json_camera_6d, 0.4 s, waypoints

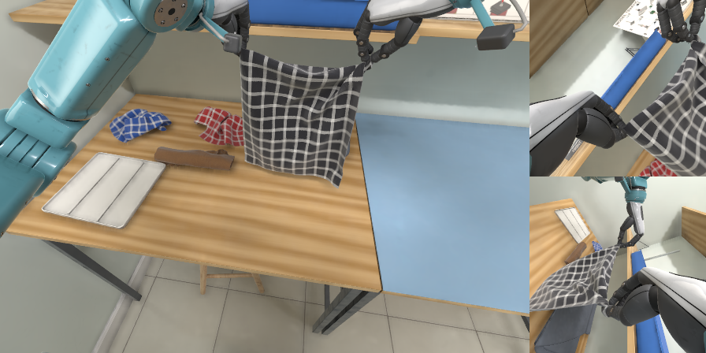R 192 -217 422, 8 23 97, -89 -42 17, 0, tips 17 41 123, 21 56 125, 4 56 125. L -50 -243 449, 7 23 97, -38 91 -18, 0, tips 14 -44 123, 20 -55 125, 4 -52 123. Base. Head 9 49. Camera 1331, 0 -66 -75
{"right": {"position": [0.192, -0.217, 0.422], "rotation": [-0.446, 0.877, -0.177, -0.892, -0.419, 0.170], "gripper": 0.000, "thumb": [0.017, 0.041, 0.123], "index": [0.021, 0.056, 0.125], "middle": [0.004, 0.056, 0.125]}, "left": {"position": [-0.050, -0.243, 0.449], "rotation": [0.922, 0.356, -0.150, -0.380, 0.906, -0.185], "gripper": 0.000, "thumb": [0.014, -0.044, 0.123], "index": [0.020, -0.055, 0.125], "middle": [0.004, -0.052, 0.123]}, "base": [0.000, 0.000, 0.000], "head": [0.151, 0.851]}

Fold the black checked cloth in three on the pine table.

{"right": {"position": [0.199, -0.223, 0.435], "rotation": [-0.334, 0.932, -0.142, -0.939, -0.316, 0.134], "gripper": 0.000, "thumb": [0.016, 0.047, 0.121], "index": [0.021, 0.051, 0.123], "middle": [0.004, 0.053, 0.124]}, "left": {"position": [-0.048, -0.246, 0.467], "rotation": [0.924, 0.358, -0.138, -0.375, 0.918, -0.131], "gripper": 0.000, "thumb": [0.017, -0.058, 0.117], "index": [0.020, -0.043, 0.120], "middle": [0.004, -0.049, 0.122]}, "base": [0.000, 0.000, 0.000], "head": [0.152, 0.851]}
